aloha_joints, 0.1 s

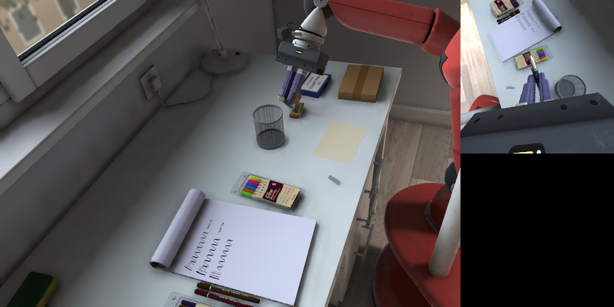R joints -28 6 25 70 34 87 114, 246 433 195, -31 56 -77, 85 52 4, 10. Torso joints 173. Camera -479 729 770, 72 -13 -68, -32 -93 -16
[-0.486, 0.099, 0.444, 1.225, 0.588, 1.512, 1.989, 0.09, 0.173]

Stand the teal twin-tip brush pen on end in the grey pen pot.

[-0.436, 0.102, 0.417, 1.240, 0.667, 1.531, 1.949, 0.00, 0.173]
